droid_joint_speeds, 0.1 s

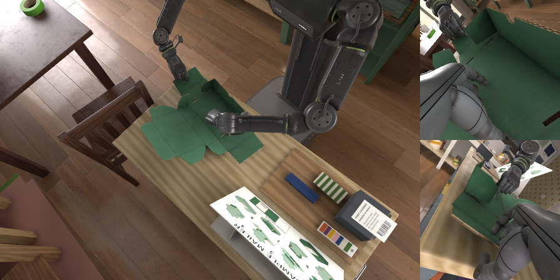R joints 41 61 -65 83 131 -53 -91, 466 -255 12, 5 29 -96, 18 94 30, 19, tips 14 17 90, 14 61 91, 5 36 62, -8 34 56, -18 33 50. L joints 53 23 -69 76 86 -62 -56, 502 12 11, 0 -1 -100, 9 100 -1, 62, tips 13 12 102, 14 -89 104, 5 -37 62, -8 -33 56, -18 -33 50. Torso joints 730. Base. Camera 779 454 1071, -17 -36 -92, -75 65 -11

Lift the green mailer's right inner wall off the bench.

[0.02, 0.10, 0.09, 0.24, 0.05, 0.04, 0.12, 0.77, 0.000, 0.000, 0.000, 0.000, 0.000, 0.000, 0.000, 0.000, 0.000, 0.000, 0.000, 0.000, 0.000, 0.000, 0.000, 0.00, 0.00, 0.00, 0.01, 0.00, 0.00, 0.01, 0.42, 0.000, 0.000, 0.000, 0.000, 0.000, 0.000, 0.000, 0.000, 0.000, 0.000, 0.000, 0.000, 0.000, 0.000, 0.000, 0.000, 0.000, 0.000, 0.00]
